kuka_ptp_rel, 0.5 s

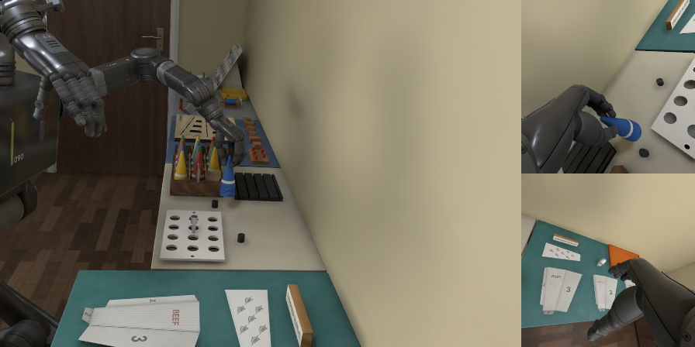R joints 143 62 -82 104 -86 108 -131, 401 -321 435, 0 0 -100, 99 -15 0, 96, tips 15 -12 123, 21 106 124, 4 106 125, -13 107 122, -28 104 102. L joints 126 63 -117 108 76 -52 41, 544 288 163, 6 -1 -100, -98 17 -6, 12, tips 15 -33 124, 24 -60 125, 6 -61 125, -10 -43 56, -22 -42 51. Torso joints 212. Base. Camera 819 -1018 680, -12 92 -38, 98 17 10

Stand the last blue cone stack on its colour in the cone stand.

L: PTP_REL {A1 5.71, A2 17.99, A3 0.20, A4 2.06, A5 6.61, A6 -5.16, A7 -19.25}
L: GRIP(0.0)
